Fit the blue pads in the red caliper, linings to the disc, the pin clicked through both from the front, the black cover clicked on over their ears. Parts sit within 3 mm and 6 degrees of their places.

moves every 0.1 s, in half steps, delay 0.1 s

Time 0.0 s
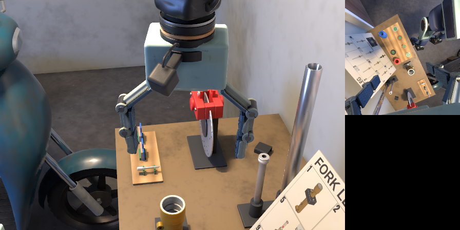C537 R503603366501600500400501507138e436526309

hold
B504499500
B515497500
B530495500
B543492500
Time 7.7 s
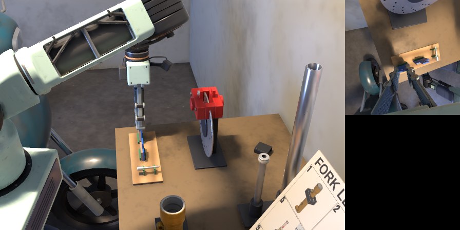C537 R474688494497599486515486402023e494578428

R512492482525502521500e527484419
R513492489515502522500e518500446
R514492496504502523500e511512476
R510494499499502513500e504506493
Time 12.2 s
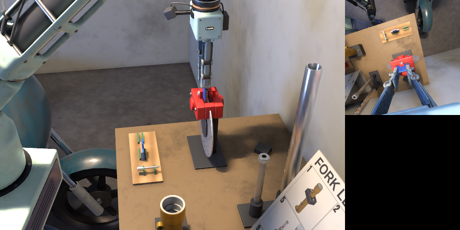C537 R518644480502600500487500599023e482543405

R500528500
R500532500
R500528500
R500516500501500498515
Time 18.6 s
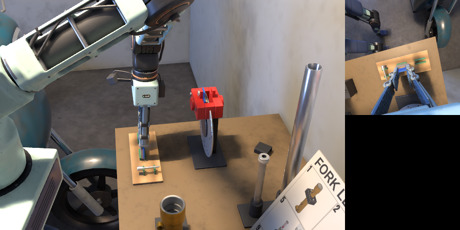C537 R478687475489599497485501599023e495563408

R514494496502502522500
R509494500498502512500
hold
hold
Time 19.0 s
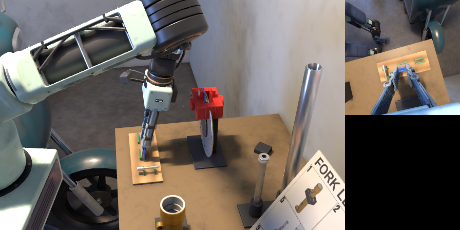C537 R479686474479598498486499599023e498568403

R502486501501500494500
R504470500501500487500
R511442501502500480500
R520416504503500479500
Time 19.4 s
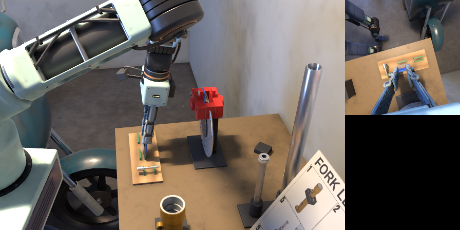C537 R481680475488599499486499599023e494559403

R537400504502500485500
R549390506499500493500
R558386507497500496500
R558388507499500497500
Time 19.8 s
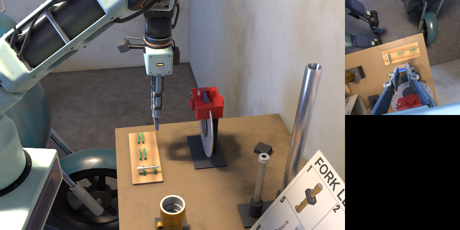C537 R491656476497600500486500599023e487547398

R563392510500502496500
R574400511500502496500
R586430513
R593462513
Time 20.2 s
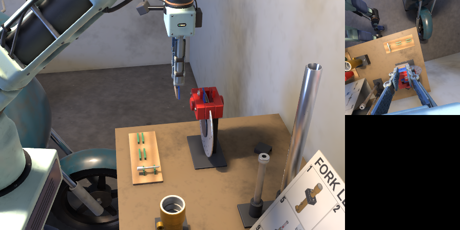C537 R506636478499600500487500599023e484544396

R586488511
R568502510
R545506506
R526504503
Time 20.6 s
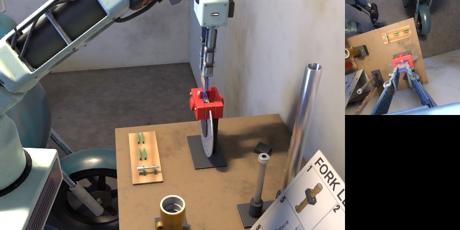C537 R521635480499600500487500599023e488550400

R512502500
R504500500501500498500
hold
hold
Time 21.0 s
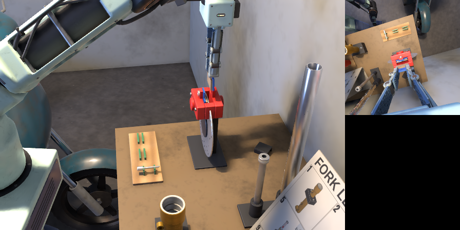C537 R522635480500600500487500599023e489550400

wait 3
R497512501
R499526502
R502532501
R504530502
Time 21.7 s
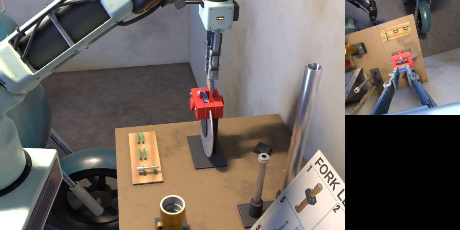C537 R522639480500600500487500599023e490552401

R503528499
R503528499
R502532501
R502544501
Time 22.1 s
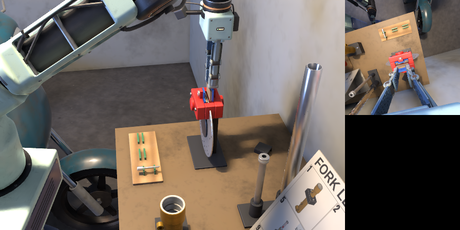C537 R523643480500600501487499599023e491554401

R501552503
R500534500500498500515
R499508497501500498513
R500502500
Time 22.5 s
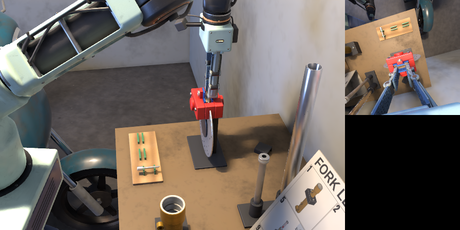C537 R523651480500600500486500599030e493557401

hold
R500500500
hold
hold
hold
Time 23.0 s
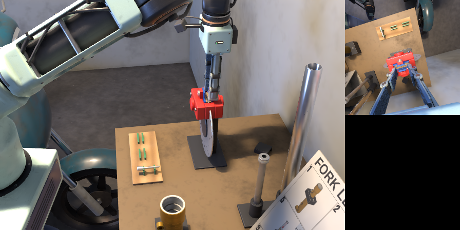C537 R523651480500600500487500599036e493556401

R500488500
R498474499
R495458497
R486454492500500500494
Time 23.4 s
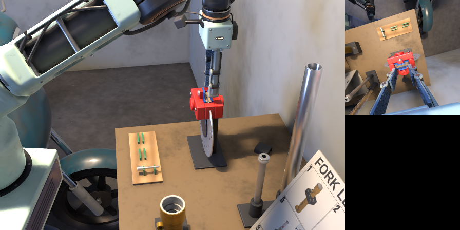C537 R522646480500600500487500599036e491554400

R466468483e487474474
R443490471
R421506461
R404514451
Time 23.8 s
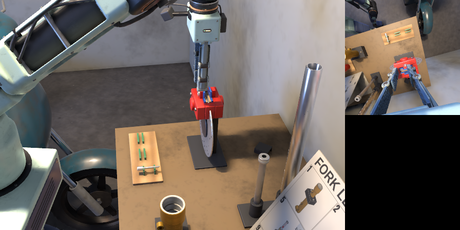C537 R511643475500600501487500599030e487547393

R395518446
R397524447
R400538449499500502500
R409554454
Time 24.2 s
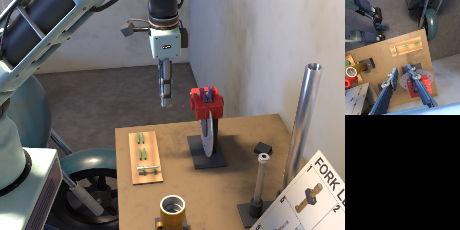C537 R488649463501600501487499599030e478537386

R431566464
R448574474499500502500e514514517
R464584482
R476590489
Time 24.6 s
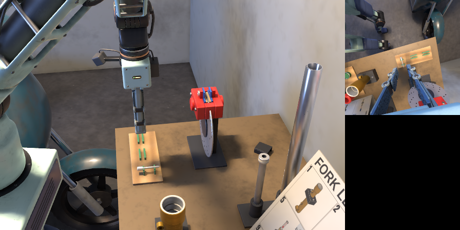C537 R476665457500600500487500599030e480539389

R489590494
R496584498
R500570500
R500556500
